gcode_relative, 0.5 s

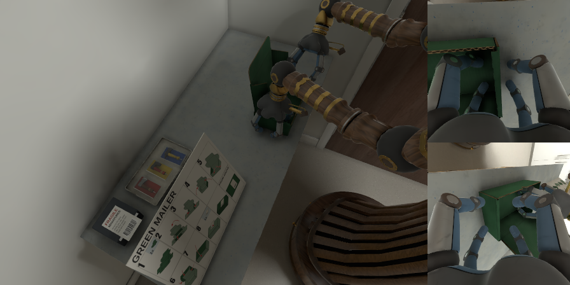R 636 -185 92, -17 66 -73, 54 69 49, 89, tips 0 -54 179, 54 0 178, 0 54 179, -54 0 179. L 595 58 24, -2 9 -100, -87 49 6, 68, tips 0 39 179, 52 -7 177, 2 -49 178, -38 0 178. Base. Camera 274 614 972, 40 -31 -86, -70 -71 -7

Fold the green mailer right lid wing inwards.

T1 G91 G1 X-0.2 Y0.4 Z-0.5 A0.0 B0.0 C0.0 S88.3
T2 G91 G1 X-0.1 Y0.0 Z0.1 A0.0 B0.0 C0.0 S99.6
T2 M100 (index) -0.1 8.5 0.2
T2 M100 (middle) -1.2 -3.2 -0.3
